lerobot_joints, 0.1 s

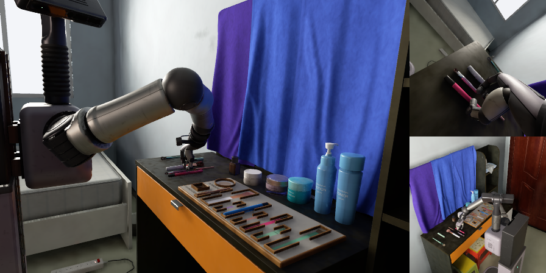R joints 127 37 48 107 -34 -37 -52, 446 -7 771, 0 0 -100, 7 100 0, 7, tips 15 25 91, 15 54 92, 6 37 62, -8 34 55. Torso joints 558. Base. Camera 6 -849 1061, 51 84 -18, 86 -51 3
{"j1.pos": 126.6, "j2.pos": 36.7, "j3.pos": 47.6, "j4.pos": 107.1, "j5.pos": -34.4, "j6.pos": -37.5, "j7.pos": -52.2, "grip.pos": 9, "thumb_x.pos": 14.9, "thumb_y.pos": 25.3, "thumb_z.pos": 90.8, "index_x.pos": 14.6, "index_y.pos": 53.6, "index_z.pos": 91.9, "middle_x.pos": 5.5, "middle_y.pos": 36.9, "middle_z.pos": 62.3, "ring_x.pos": -8.5, "ring_y.pos": 33.6, "ring_z.pos": 55.1, "t1.pos": 557.6, "forward.pos": 0.0, "left.pos": 0.0, "turn_left.pos": 0.0}

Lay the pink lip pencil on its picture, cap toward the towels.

{"j1.pos": 125.9, "j2.pos": 36.6, "j3.pos": 47.3, "j4.pos": 107.2, "j5.pos": -34.6, "j6.pos": -36.8, "j7.pos": -52.5, "grip.pos": 12, "thumb_x.pos": 14.9, "thumb_y.pos": 23.3, "thumb_z.pos": 90.8, "index_x.pos": 14.6, "index_y.pos": 55.6, "index_z.pos": 91.9, "middle_x.pos": 5.5, "middle_y.pos": 36.9, "middle_z.pos": 61.9, "ring_x.pos": -8.5, "ring_y.pos": 33.6, "ring_z.pos": 54.5, "t1.pos": 557.5, "forward.pos": 0.0, "left.pos": 0.0, "turn_left.pos": 0.0}
